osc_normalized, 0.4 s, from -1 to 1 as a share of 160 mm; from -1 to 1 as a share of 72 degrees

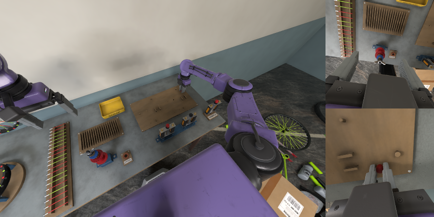R 591 -445 17, 0 0 -100, 100 3 0, 17. L 443 201 312, 0 0 -100, 0 -100 0, 94. Base. Head -27 55. Camera 115 -33 629, 52 -26 -82, -45 -89 0

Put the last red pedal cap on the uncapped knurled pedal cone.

[-0.185, 0.091, 0.250, 0.000, 0.000, 0.000, 0.79, 0.000, 0.000, 0.000, 0.000, 0.000, 0.000, -1.00, 0.000, 0.000, 0.000, 0.000, 0.000]
